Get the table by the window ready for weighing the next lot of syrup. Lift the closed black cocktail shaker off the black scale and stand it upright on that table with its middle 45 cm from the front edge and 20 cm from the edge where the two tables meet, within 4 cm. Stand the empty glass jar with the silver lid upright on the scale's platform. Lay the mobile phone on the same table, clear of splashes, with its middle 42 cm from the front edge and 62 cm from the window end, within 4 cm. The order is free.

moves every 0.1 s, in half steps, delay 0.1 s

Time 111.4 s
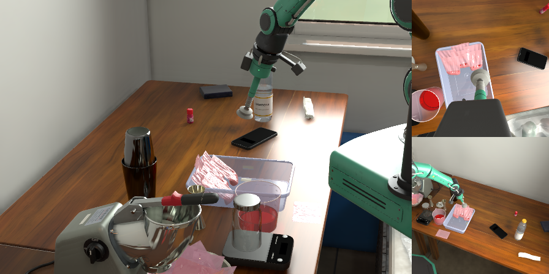C524 R522650627474594524534486593040e577539561

R513496612512502499500
R513494612512504499500
R513494612512504499500
R513494612512504499500
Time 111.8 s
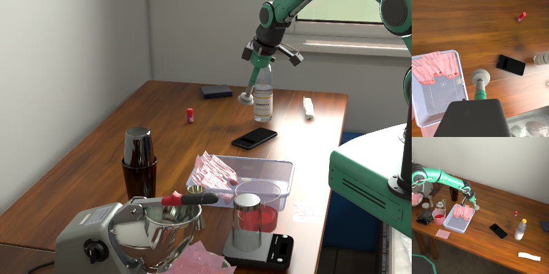C524 R524649655475591532535478591040e576548572

R514496610512504499500
R512496608512504497500
R511496598512504497500
R511496582510504497500
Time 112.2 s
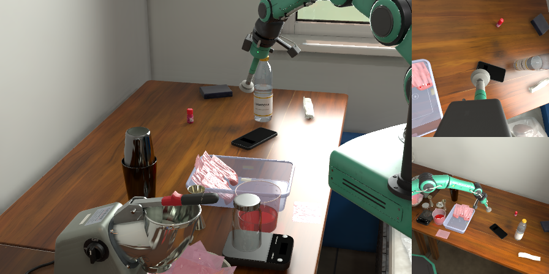C524 R526648678478589539537471588040e575562584

R508496557
R505496527
R503498506504500500500
hold
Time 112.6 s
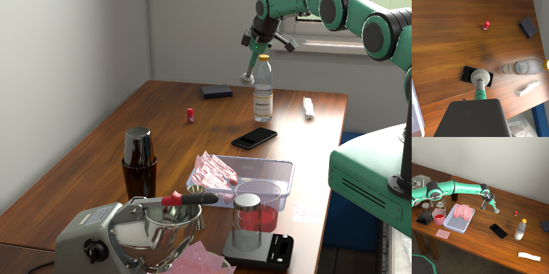C524 R528648691480588543538467586040e575575590

hold
R502500498
R502508498e500512502
R502520498e500526502
